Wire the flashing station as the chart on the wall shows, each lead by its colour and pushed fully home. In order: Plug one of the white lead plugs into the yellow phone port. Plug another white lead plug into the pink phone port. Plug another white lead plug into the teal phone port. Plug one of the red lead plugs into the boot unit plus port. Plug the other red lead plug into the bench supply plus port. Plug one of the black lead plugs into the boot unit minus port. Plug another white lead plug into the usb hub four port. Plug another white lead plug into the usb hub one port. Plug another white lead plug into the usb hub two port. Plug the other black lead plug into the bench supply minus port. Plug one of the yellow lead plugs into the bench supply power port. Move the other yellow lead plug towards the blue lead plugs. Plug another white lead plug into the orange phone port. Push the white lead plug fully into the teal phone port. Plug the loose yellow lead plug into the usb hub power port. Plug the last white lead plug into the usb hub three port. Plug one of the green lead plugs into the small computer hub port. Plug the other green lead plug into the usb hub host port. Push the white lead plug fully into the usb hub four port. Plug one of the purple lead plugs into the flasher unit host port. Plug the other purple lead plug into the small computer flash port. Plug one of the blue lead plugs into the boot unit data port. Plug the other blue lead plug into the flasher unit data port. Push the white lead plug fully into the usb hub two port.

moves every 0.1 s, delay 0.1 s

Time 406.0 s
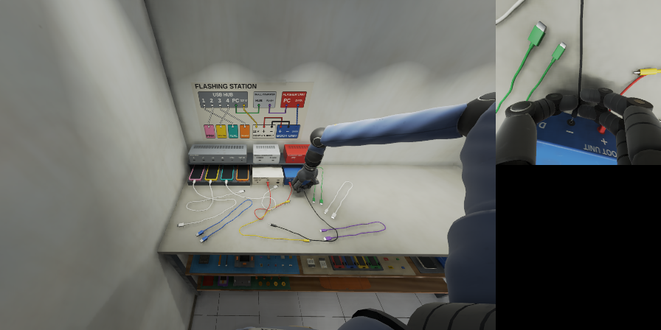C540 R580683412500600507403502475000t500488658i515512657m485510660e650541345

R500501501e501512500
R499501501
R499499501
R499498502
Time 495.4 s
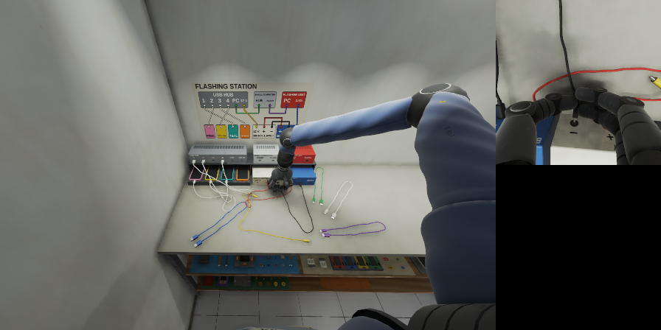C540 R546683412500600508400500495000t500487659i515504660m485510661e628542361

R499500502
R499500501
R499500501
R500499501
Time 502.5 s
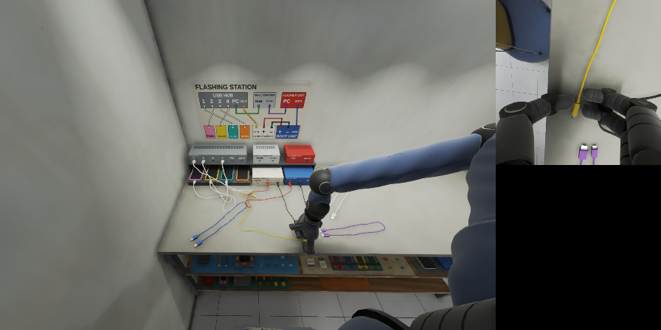C540 R563689338500600500492500600012t500482658i515517660m485517660e659557337

Rt500504500i500495500m500495500
Rt500504500i500495500m500495500
Rt500499500i500495500m500500499
Rt500498500i500495500m500501500
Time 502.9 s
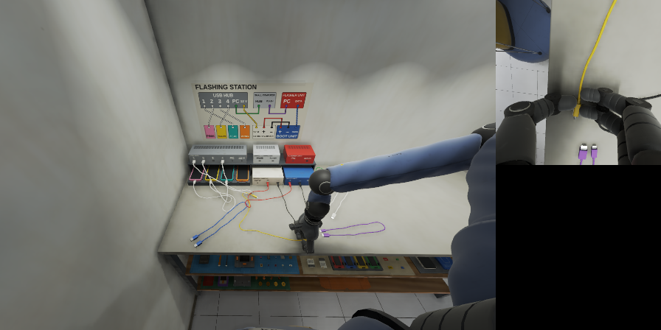C540 R563689338500600500492500600003t500486659i515512660m485512660e659557337

Ri500494500
Ri500494500
Rt500501500i500499500m500499500
Rt500505498i500498498m500496498
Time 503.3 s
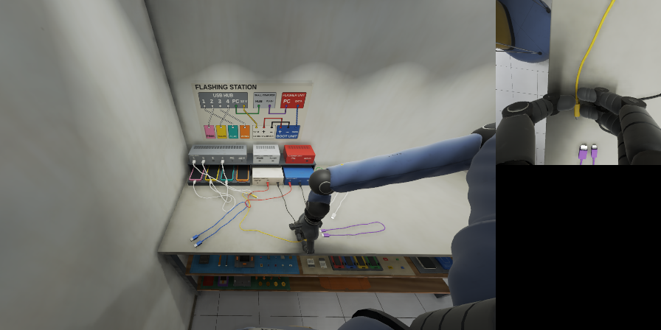C540 R563689338500600500492500600003t500484659i515506661m485513660e659557337

Rt500509496i500495496m500493497
Rt500511494i500493495m500491496
Rt500507496i500495497m500494497
Rt500504498i500497499m500496499
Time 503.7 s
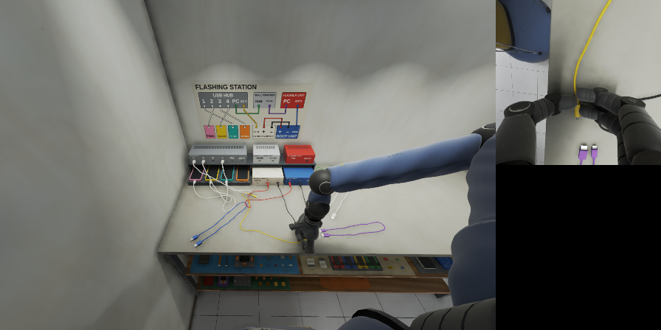C540 R563689338500600500492500600000t500487658i515505659m485512660e659557337

Rm500496498
hold
hold
Ri500496498m500495498
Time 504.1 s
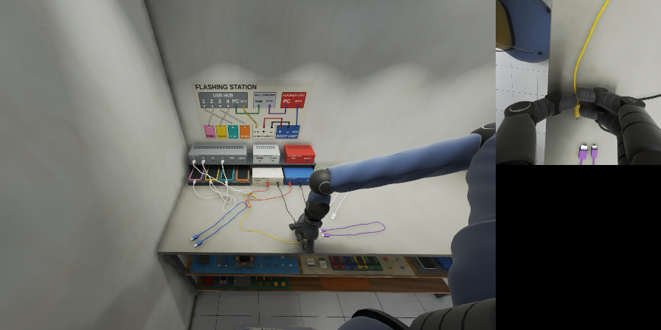C540 R563689338501600500492500600000t500487658i515505660m485512660e659557337

Rt500506497m500494498
Rt500507496i500495497m500493497
R499497499t500504498i500497498m500495498
R499490499500499500500
R500481499500498499500
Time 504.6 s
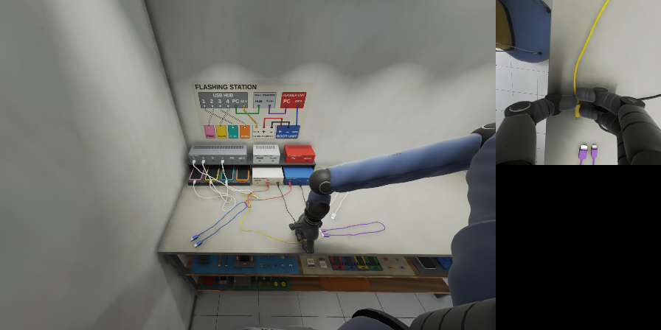C540 R563689338500600500492500600000t500487659i515505660m485512660e659556337

R502469498501497498500
R502459498501495498500t500505497i500496498e503476495
R503452498500494497500t500506496m500494497e502471495
R503452498500494496500t500507496i500495497m500493497e503472495
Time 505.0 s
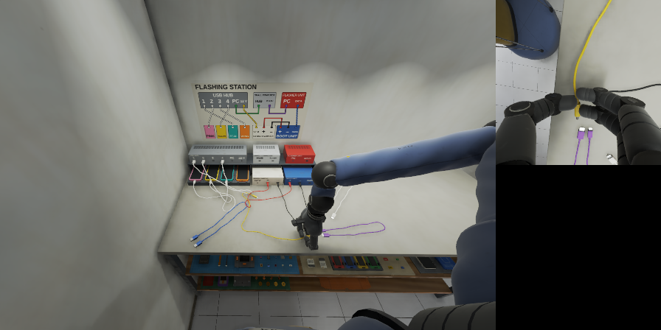C540 R564676338502600501487499599000t500487659i515505660m485512660e660549335

R502467499t500508495i500494496m500492496e501481496
R501485500t500509495
R500494499499499499500t500510495i500493496m500491496
R499495499t500507496i500495497m500493497
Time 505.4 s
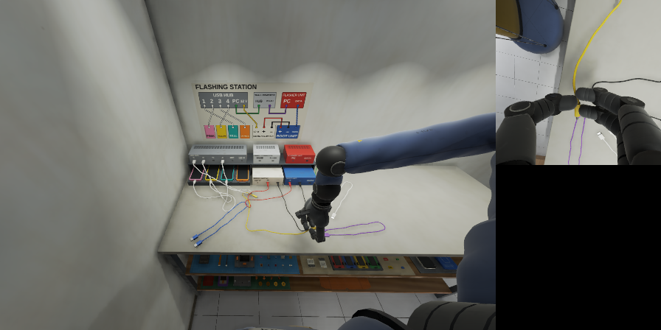C540 R565662338505600502482499598000t500487659i515505660m485512660e661540335

R499494499t500504498i500497499m500495498
R499494499500500499500
R499494499t500505497i500497498
R499494499500499499500
